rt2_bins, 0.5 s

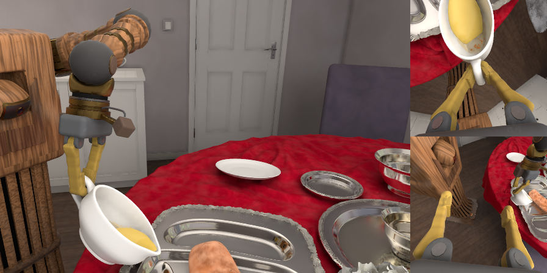R 356 -271 359, -16 80 -58, 98 6 -20, 100. L 513 -68 175, 4 -25 -97, 28 -93 25, 3. Camera 936 -365 438, -49 81 -33, 85 53 3

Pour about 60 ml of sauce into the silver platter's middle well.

0 128 128 128 128 128 128 0 133 132 130 124 142 125 254
